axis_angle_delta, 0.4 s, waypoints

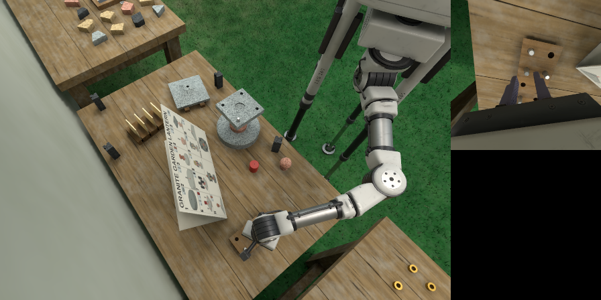R 828 -166 78, 0 -1 -100, -8 -100 1, 32. Base. Camera 1000 -212 1042, -42 -18 -89, -40 92 0

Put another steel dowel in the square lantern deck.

position: 0.0 -0.3 -3.1; rotation: 0.90 -0.03 -0.44 1.3
base: 0.0 0.0 0.0
